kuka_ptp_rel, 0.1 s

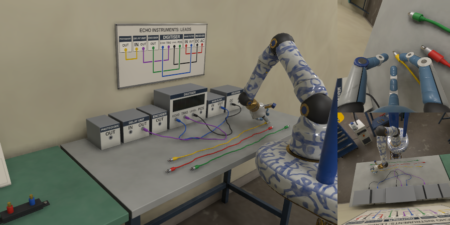R joints 30 48 11 109 84 -57 150, 462 -361 900, -1 -82 -58, 0 58 -82, 29, tips 0 -22 146, 20 12 146, -20 11 146. Torso joints 567. Base. Camera -330 1025 1435, 72 -61 -33, -64 -77 2

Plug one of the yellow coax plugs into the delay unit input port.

PTP_REL {A1 0.08, A2 0.22, A3 -0.08, A4 -0.35, A5 -0.05, A6 0.11, A7 -0.16}
